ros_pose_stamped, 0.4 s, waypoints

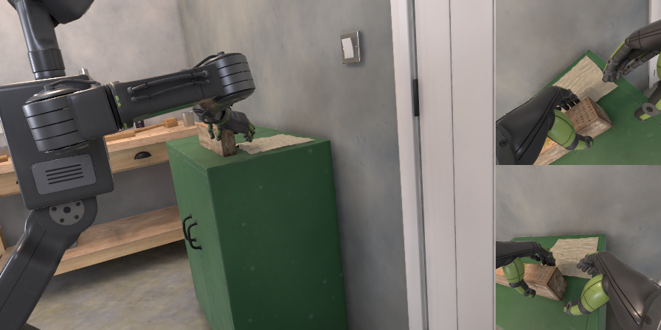R 481 252 980, 0 75 -66, 100 -1 0, 74, tips 15 3 125, 21 91 125, 4 91 125, -12 92 122, -28 93 108. L 485 353 976, 1 -1 -100, -100 1 -1, 70, tips 15 -4 125, 21 -89 125, 4 -89 126, -12 -90 122, -28 -91 109. Camera 111 -957 1172, 31 92 -23, 93 -35 -14
right_pose: {position: {x: 0.4814, y: 0.2515, z: 0.9805}, orientation: {x: -0.647, y: -0.643, z: -0.290, w: 0.290}}
right_gripper: {position: 0.0738}
right_thumb: {thumb_x: 0.0150, thumb_y: 0.0026, thumb_z: 0.1248}
right_index: {index_x: 0.0210, index_y: 0.0914, index_z: 0.1254}
right_middle: {middle_x: 0.0040, middle_y: 0.0915, middle_z: 0.1253}
right_ring: {ring_x: -0.0124, ring_y: 0.0923, ring_z: 0.1217}
right_little: {little_x: -0.0279, little_y: 0.0930, little_z: 0.1076}
left_pose: {position: {x: 0.4851, y: 0.3534, z: 0.9760}, orientation: {x: -0.704, y: 0.710, z: -0.007, w: 0.001}}
left_gripper: {position: 0.0702}
left_thumb: {thumb_x: 0.0150, thumb_y: -0.0040, thumb_z: 0.1246}
left_index: {index_x: 0.0210, index_y: -0.0894, index_z: 0.1254}
left_middle: {middle_x: 0.0037, middle_y: -0.0889, middle_z: 0.1256}
left_ring: {ring_x: -0.0124, ring_y: -0.0899, ring_z: 0.1217}
left_little: {little_x: -0.0275, little_y: -0.0911, little_z: 0.1086}

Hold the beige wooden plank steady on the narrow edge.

right_pose: {position: {x: 0.4813, y: 0.2513, z: 0.9807}, orientation: {x: -0.647, y: -0.643, z: -0.290, w: 0.290}}
right_gripper: {position: 0.0737}
right_thumb: {thumb_x: 0.0152, thumb_y: 0.0022, thumb_z: 0.1248}
right_index: {index_x: 0.0210, index_y: 0.0914, index_z: 0.1247}
right_middle: {middle_x: 0.0040, middle_y: 0.0909, middle_z: 0.1253}
right_ring: {ring_x: -0.0125, ring_y: 0.0915, ring_z: 0.1217}
left_pose: {position: {x: 0.5135, y: 0.3554, z: 1.0386}, orientation: {x: -0.713, y: 0.701, z: -0.004, w: 0.002}}
left_gripper: {position: 0.0703}
left_thumb: {thumb_x: 0.0151, thumb_y: -0.0044, thumb_z: 0.1246}
left_index: {index_x: 0.0210, index_y: -0.0896, index_z: 0.1254}
left_middle: {middle_x: 0.0038, middle_y: -0.0891, middle_z: 0.1256}
left_ring: {ring_x: -0.0123, ring_y: -0.0895, ring_z: 0.1217}
left_little: {little_x: -0.0276, little_y: -0.0916, little_z: 0.1084}
